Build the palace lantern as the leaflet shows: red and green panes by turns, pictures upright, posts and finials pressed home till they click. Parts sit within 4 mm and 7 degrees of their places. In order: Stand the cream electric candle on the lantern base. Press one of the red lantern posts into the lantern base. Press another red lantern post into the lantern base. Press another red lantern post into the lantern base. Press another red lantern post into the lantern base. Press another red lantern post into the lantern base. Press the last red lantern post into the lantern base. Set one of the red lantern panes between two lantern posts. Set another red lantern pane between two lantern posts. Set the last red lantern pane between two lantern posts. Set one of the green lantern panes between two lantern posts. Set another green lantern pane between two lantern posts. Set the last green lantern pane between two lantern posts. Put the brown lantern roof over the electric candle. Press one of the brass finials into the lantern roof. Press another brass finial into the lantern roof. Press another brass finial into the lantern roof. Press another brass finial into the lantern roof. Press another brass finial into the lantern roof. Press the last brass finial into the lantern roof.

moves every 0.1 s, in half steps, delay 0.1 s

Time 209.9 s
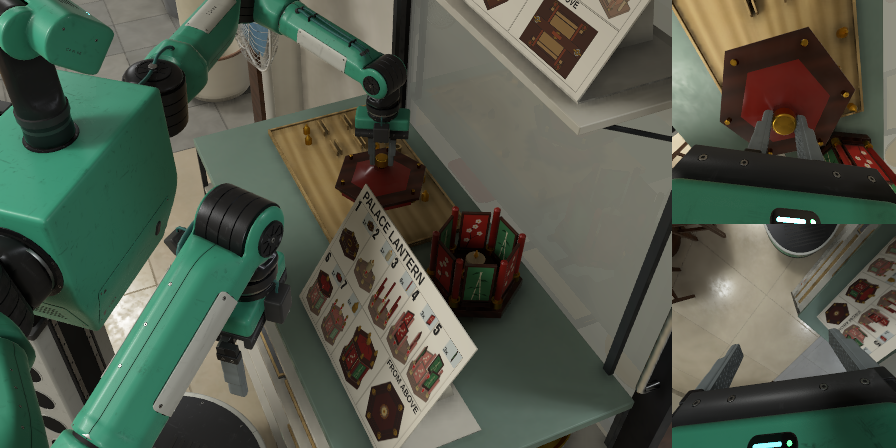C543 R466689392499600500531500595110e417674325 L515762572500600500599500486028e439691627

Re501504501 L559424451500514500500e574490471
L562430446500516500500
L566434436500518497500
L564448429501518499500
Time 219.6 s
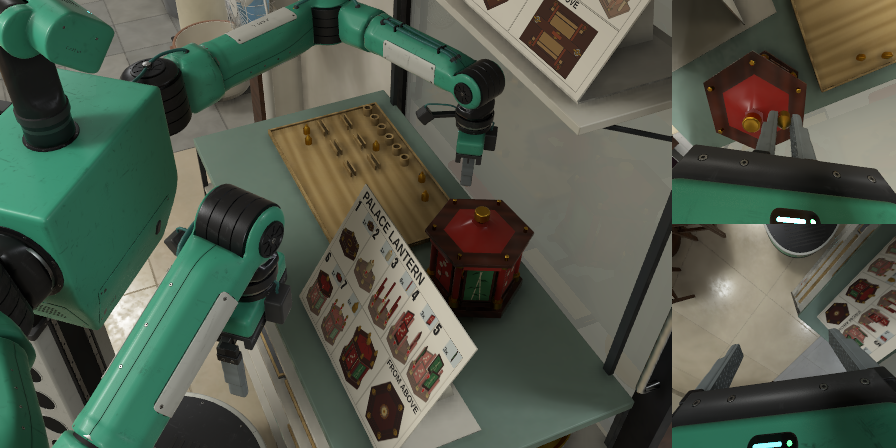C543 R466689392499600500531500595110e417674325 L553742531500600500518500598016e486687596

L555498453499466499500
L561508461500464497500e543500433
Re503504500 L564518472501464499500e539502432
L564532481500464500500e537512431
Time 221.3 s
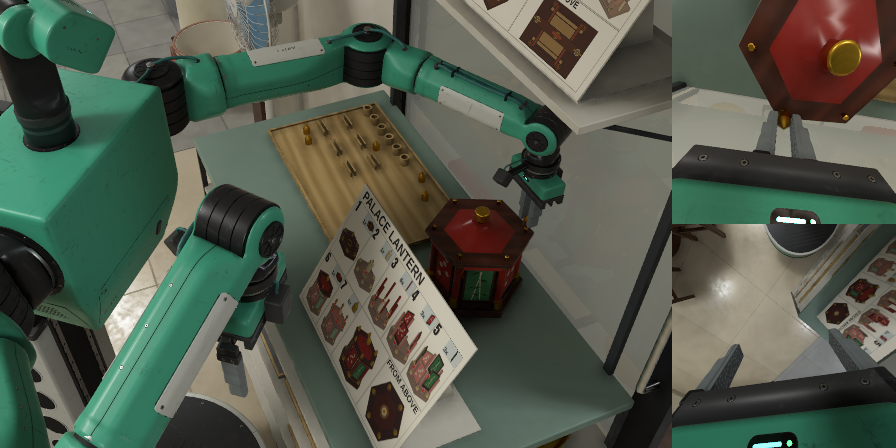C543 R466689392499600500531500595110e417674325 L581756518500600501462500593016e503693569

hold
hold
L499500499
L497502497
L497506497
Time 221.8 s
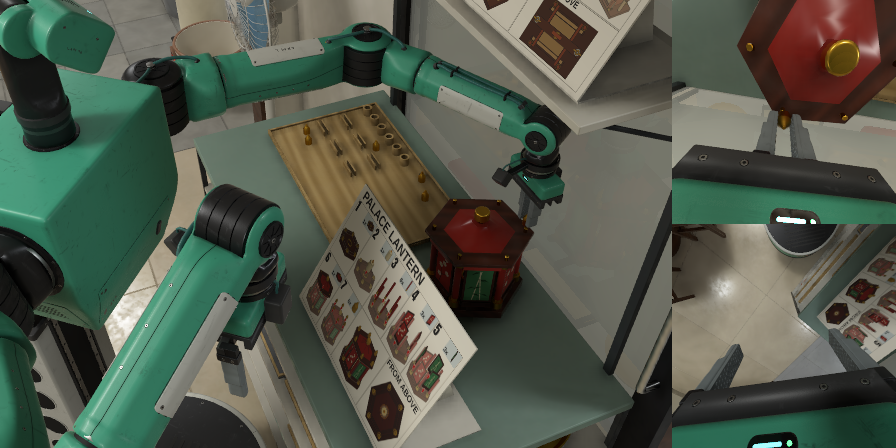C543 R466689392499600500531500595110e417674325 L581757519500600501462500593016e503693569

L497506497
L497506497
L497508500
L497508500
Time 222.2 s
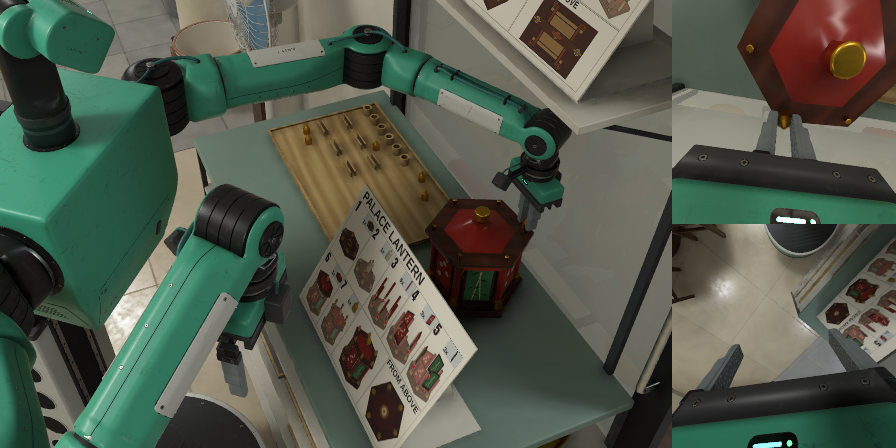C543 R466689392499600500531500595110e417674325 L581759518500600501462499593016e503694568

L497508500
L497510500
L497510500
L497508500
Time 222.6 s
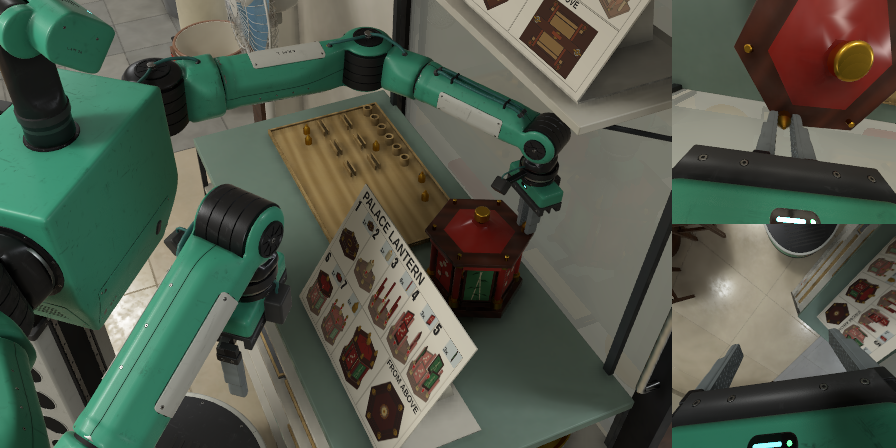C543 R466689392499600500531500595110e417674325 L581761518500600501462499593016e503695568

L497512500
L497516500
L497520500
L500500500
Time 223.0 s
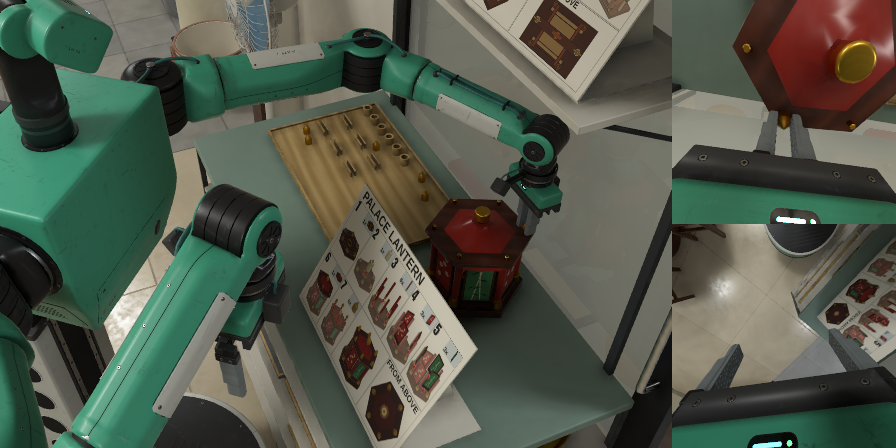C543 R465689392499600500531500595110e417674325 L581762518500600501462500593016e503695568

hold
L497500500
hold
hold
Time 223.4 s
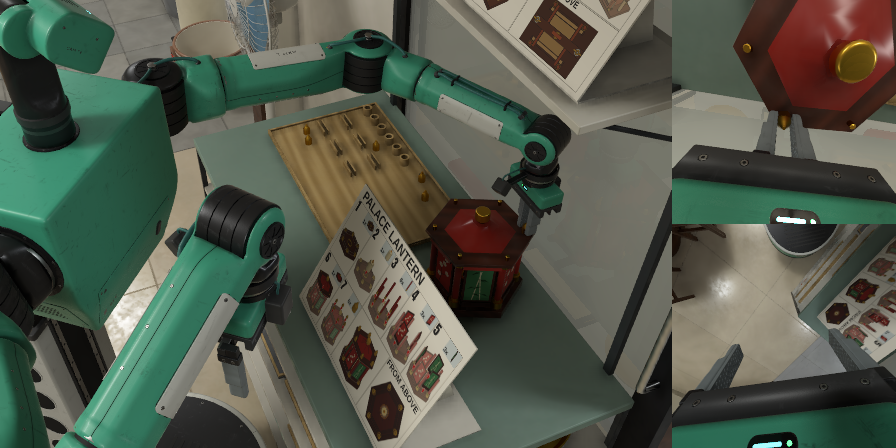C543 R466689392499600500531500595110e417674325 L581762518500600500462500593016e503696568

hold
L496500499500500500510
L496500499500500500506
hold
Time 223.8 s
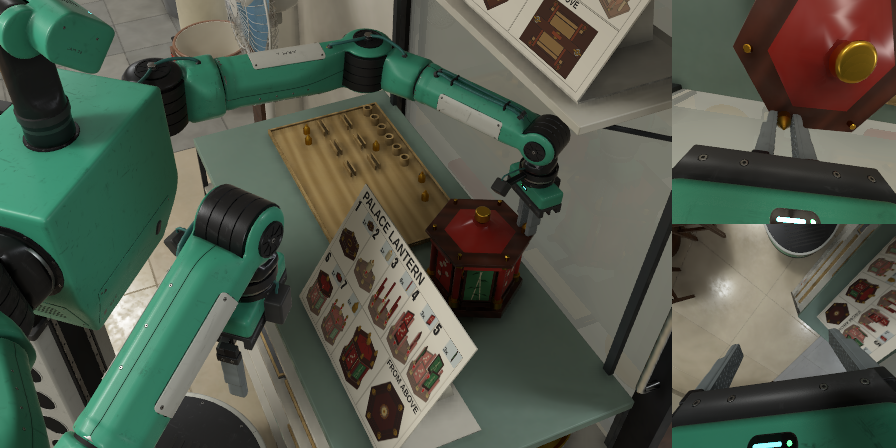C543 R466689392499600500531500595110e417674325 L581762518500600500462500593026e503696568

hold
L497492500
L497476500
L494456503
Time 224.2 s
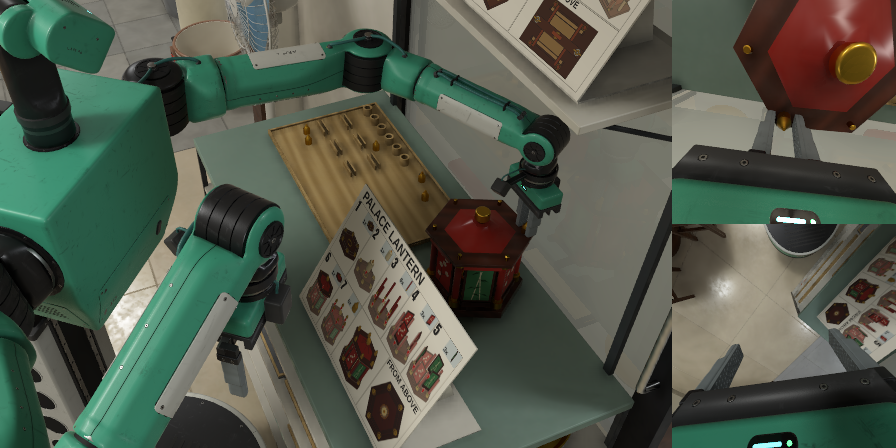C543 R466689392499600500531500595110e417674325 L581761518500600500462500593022e503696568

L485442510
L472440521
L453452541
L434474562e460488578
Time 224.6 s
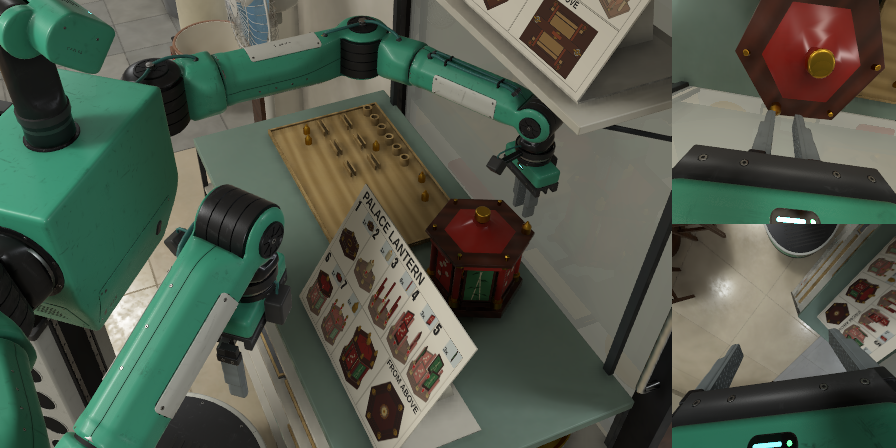C543 R466689392499600500531500595110e417674325 L577749521501600500462500593022e501691573

L429496573e452494584
L430512577499500501505e447502580
L436524577
L439532577500500500506
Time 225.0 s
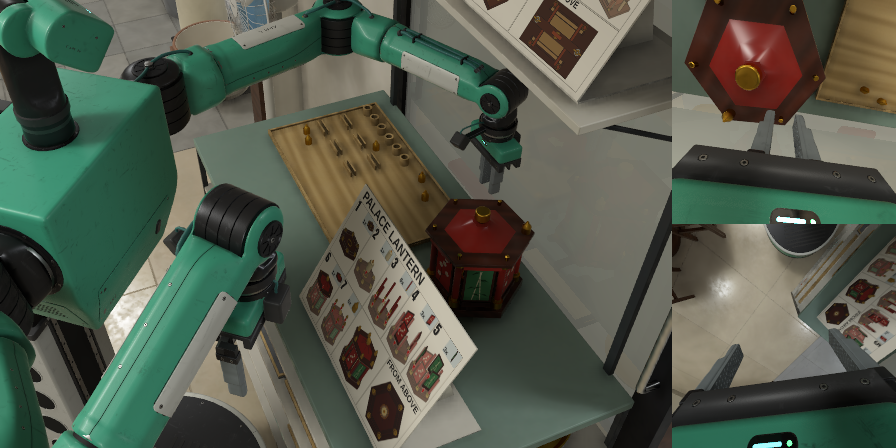C543 R465689392499600500531500595110e417674325 L562750537501600500462500593028e490690592

L446538575
L452542578
L459548579
L463554580
